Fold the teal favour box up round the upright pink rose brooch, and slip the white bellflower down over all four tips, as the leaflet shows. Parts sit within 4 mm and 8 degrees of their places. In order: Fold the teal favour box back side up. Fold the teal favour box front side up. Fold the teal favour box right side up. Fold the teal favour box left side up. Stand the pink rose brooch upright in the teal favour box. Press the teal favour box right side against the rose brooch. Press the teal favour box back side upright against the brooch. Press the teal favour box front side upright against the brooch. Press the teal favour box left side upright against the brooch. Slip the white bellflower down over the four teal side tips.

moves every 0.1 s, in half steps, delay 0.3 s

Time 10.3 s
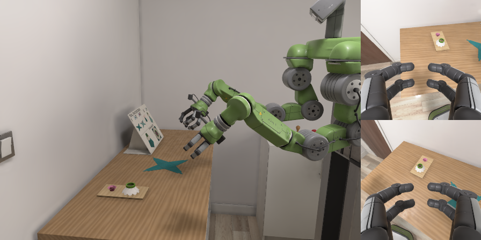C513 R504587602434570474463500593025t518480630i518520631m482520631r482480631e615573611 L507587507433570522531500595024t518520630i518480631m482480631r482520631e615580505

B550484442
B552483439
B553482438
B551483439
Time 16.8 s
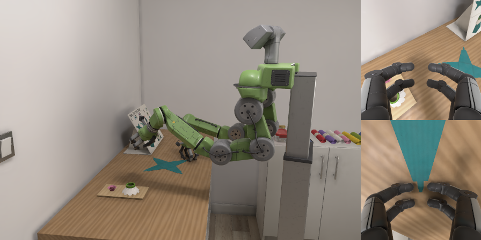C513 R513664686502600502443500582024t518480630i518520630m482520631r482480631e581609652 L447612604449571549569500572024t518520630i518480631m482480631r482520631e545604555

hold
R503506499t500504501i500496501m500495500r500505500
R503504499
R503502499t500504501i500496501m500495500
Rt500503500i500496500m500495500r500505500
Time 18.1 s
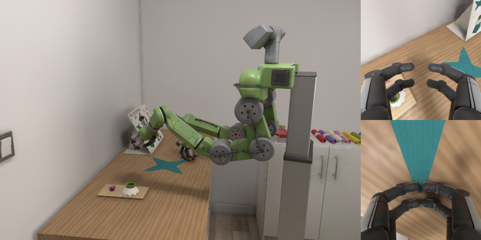C513 R513663686501600502443499582007t518488630i518511631m482508631r482492630e581609652 L447612604449571549569500572024t518520630i518480631m482480631r482520631e545604555

hold
Ri500494498m500496498r500504498
Rm500496498
Ri500494497
hold
R507498490 L504504502495512502500
R513492473499504497500 L505514507485530504500
R523490449499510497500 L504522511478544504500
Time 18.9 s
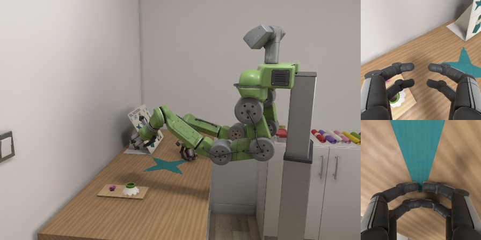C513 R513663686501600502443499582006t518488630i518510631m482506630r482494630e581609652 L447612604449571549569500572024t518520630i518480631m482480631r482520631e545604555

R534492428500514500500 L504524511475550505500
R540498411500514500500 L505524512475550505500
R540498406500516500500 L507522513476550504500e462490514
R539500408498516499500 L506522514476550504500e459492515
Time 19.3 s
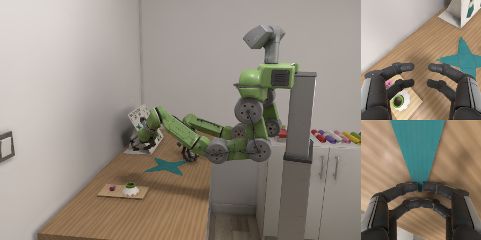C513 R516662678502600501447500585006t518488631i518510630m482506630r482494630e584608649 L448616606460576551584510553024t518520630i518480631m482480631r482520631e541603555

R539500408498516499500 L504524513475550505500
R534504419498516499500 L504526515475550505500
R526510439498512499500 L504524513475550505500
R516510463496506498500 L506524514477548506500
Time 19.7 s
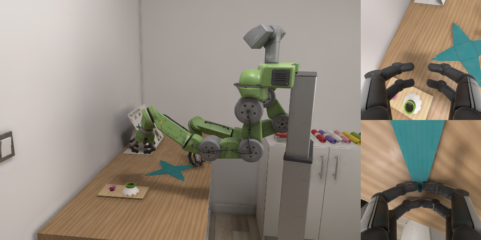C513 R524662659502600502457499590006t518488631i518510630m482506630r482494630e597607641 L450622608476584548597519516024t518520630i518480631m482480631r482520631e533601558

R508504484 L506524514478548504500
R504502496498502499500 L506524514476548504500
L505522516475550505500
L505524516474550507500
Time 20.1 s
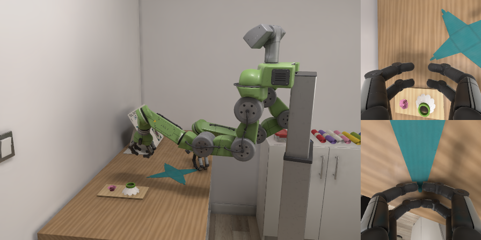C513 R529663647502600501463500593006t518488630i518510631m482506630r482494630e604606638 L451628611488591539594522476024t518520630i518480631m482480631r482520631e527598562

L506524514475548505500
L508524515475548505500
L508524515475550505500
L508526515475550505500
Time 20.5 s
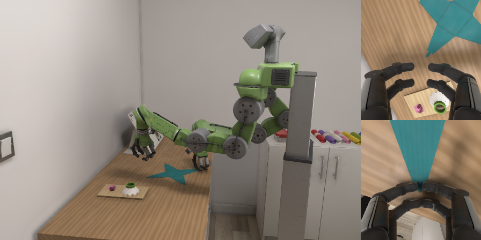C513 R529663647502600501464500593006t518488630i518510630m482506630r482494630e604606638 L452633614497597524577517439024t518520630i518480631m482480631r482520631e521595568

L506528514477548506500
L505544512481538506500
L504568506489522504500
L504566502
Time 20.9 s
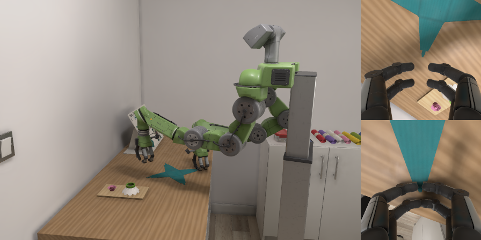C513 R529663647502600500464500593006t518488630i518510630m482506630r482494630e604606638 L453639617499600506549506413024t518520630i518480631m482480631r482520631e519594575

L503538499
L503512499
hold
L501498498499500502500
